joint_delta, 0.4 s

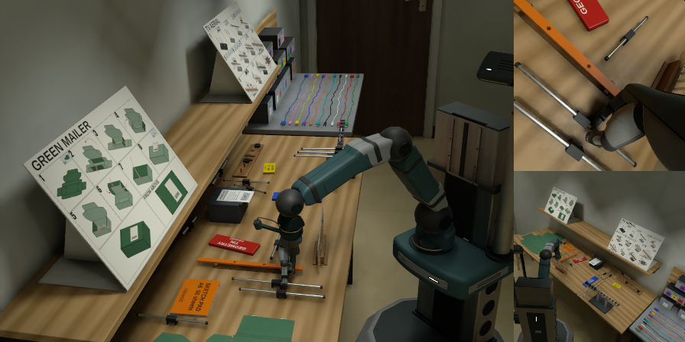R joints 4 24 85 71 131, 612 -24 23, 43 42 -80, -57 -56 -60, 4, tips 15 33 125, 15 61 126, 6 43 74. Torso joints 319. Base. Camera 1300 1064 1025, -44 -77 -45, -85 52 -7

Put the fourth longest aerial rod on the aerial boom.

R498501502496500496t501506500i501493500m500500499
